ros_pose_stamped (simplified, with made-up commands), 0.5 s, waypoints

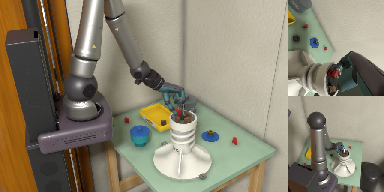R 431 3 877, 16 -48 -86, 96 28 2, 9, tips 15 30 124, 15 64 125, 7 45 62, -10 43 56, -22 42 51. Base. Camera -4 -1044 1577, 24 84 -48, 96 -29 -4
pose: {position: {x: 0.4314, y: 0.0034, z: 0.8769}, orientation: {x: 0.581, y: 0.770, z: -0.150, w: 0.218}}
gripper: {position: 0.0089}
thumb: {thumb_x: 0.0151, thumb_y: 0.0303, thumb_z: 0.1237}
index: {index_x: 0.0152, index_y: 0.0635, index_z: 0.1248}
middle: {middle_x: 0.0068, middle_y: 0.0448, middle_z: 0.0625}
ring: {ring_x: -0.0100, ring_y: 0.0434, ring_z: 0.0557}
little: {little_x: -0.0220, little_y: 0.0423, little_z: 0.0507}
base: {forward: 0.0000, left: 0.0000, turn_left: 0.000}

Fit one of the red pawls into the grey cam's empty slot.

pose: {position: {x: 0.4314, y: 0.0031, z: 0.8686}, orientation: {x: 0.581, y: 0.770, z: -0.149, w: 0.218}}
gripper: {position: 0.0000}
thumb: {thumb_x: 0.0164, thumb_y: 0.0478, thumb_z: 0.1182}
index: {index_x: 0.0184, index_y: 0.0456, index_z: 0.1188}
middle: {middle_x: 0.0067, middle_y: 0.0443, middle_z: 0.0627}
ring: {ring_x: -0.0103, ring_y: 0.0428, ring_z: 0.0559}
little: {little_x: -0.0214, little_y: 0.0418, little_z: 0.0510}
base: {forward: -0.0001, left: 0.0001, turn_left: 0.000}
